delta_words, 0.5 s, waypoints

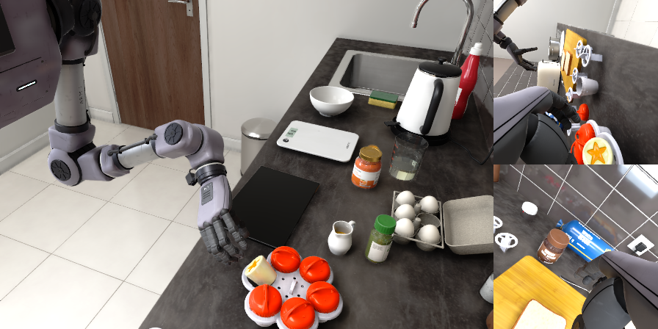R -143 458 11, 0 100 0, 93 0 -37, 96, tips 15 -12 123, 26 105 124, 5 106 125, -16 106 122, -40 102 103. L -10 559 519, 63 72 -29, 35 7 93, 64, tips 15 -7 125, 24 -86 126, 5 -87 125, -14 -87 122, -36 -86 109. Base. Camera 673, 1 57 82, 100 -2 0

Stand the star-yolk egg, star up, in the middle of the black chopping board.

L right 38 down 47 near 19 tipaway 0t500500500i500500500m500501500r500500500l500500500 B500500500
